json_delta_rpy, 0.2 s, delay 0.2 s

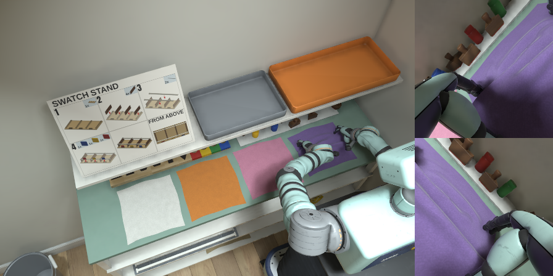R 469 -279 10, 3 0 -100, 100 0 3, 81, tips 12 -11 103, 18 86 105, 3 90 104. L 463 -89 10, 2 0 -100, -100 0 -2, 81, tips 12 10 103, 18 -84 106, 3 -90 105. Base. Camera -151 553 1449, 51 -15 -85, -34 -94 -4

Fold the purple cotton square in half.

{"right": {"position": {"x": -0.5, "y": 0.2, "z": 0.2}, "grip": 0.69, "thumb": {"thumb_x": 0.3, "thumb_y": -6.9, "thumb_z": 0.2}, "index": {"index_x": 0.0, "index_y": -7.3, "index_z": 0.0}, "middle": {"middle_x": 0.0, "middle_y": 0.4, "middle_z": -0.2}}, "left": {"position": {"x": -0.5, "y": 0.2, "z": 0.2}, "grip": 0.88, "thumb": {"thumb_x": -0.1, "thumb_y": 5.8, "thumb_z": 0.1}, "index": {"index_x": -0.1, "index_y": 9.1, "index_z": 0.5}, "middle": {"middle_x": -0.2, "middle_y": -5.7, "middle_z": 0.4}}}
